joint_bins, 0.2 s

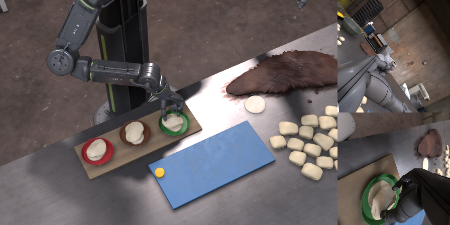R joints -15 43 -19 122 30 -59 -54, 367 -239 53, 37 -38 -85, 24 92 -31, 30, tips 12 10 105, 13 68 105, 5 37 62, -8 34 55, -18 33 50. L joints 9 28 4 124 70 -44 73, 515 166 424, 25 -96 10, -96 -24 10, 81, tips 13 10 103, 18 -89 104, 3 -89 105, -11 -90 102, -24 -88 86. Torso joints 837. Camera 1119 -1091 1693, -38 43 -82, 75 66 -1

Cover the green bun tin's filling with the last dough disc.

128 129 130 131 131 127 129 103 128 127 128 128 130 128 128 128 128 128 128 128 128 128 128 128 128 128 128 128 128 128 255 128 128 128 128 128 128 128 128 128 128 128 128 128 128 128 128
